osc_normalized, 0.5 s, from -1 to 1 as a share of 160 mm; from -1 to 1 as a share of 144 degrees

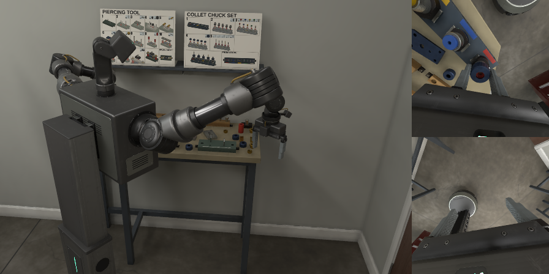R 453 -443 317, 0 0 -100, 0 -100 0, 110. L 400 525 107, 0 0 -100, -97 25 0, 41. Base. Camera -645 -1126 1032, 65 60 -46, 68 -73 1

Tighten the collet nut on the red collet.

[0.000, 0.000, 0.000, 0.000, 0.000, 0.000, -1.00, -0.001, 0.000, 0.000, 0.001, -0.001, 0.328, 0.13, 0.000, 0.000, 0.000]
